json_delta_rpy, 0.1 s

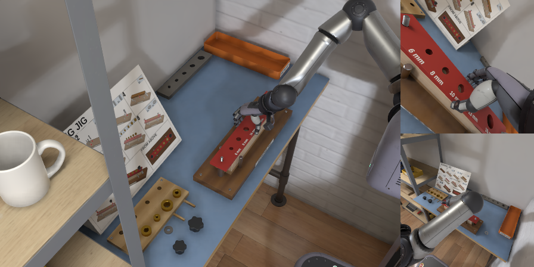R 501 -91 93, 0 -1 -100, 100 -7 0, 51, tips 13 6 104, 18 70 105, 4 70 105, -11 70 102. Base. Camera 196 823 1113, 31 -60 -74, -89 -46 0

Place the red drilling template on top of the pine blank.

{"arm": {"grip": 0.46, "thumb": {"thumb_x": 0.9, "thumb_y": -13.6, "thumb_z": 1.6}, "index": {"index_x": 0.1, "index_y": 6.9, "index_z": 0.9}, "middle": {"middle_x": -0.2, "middle_y": 3.9, "middle_z": 0.9}, "ring": {"ring_x": 0.1, "ring_y": 2.3, "ring_z": 1.5}}}
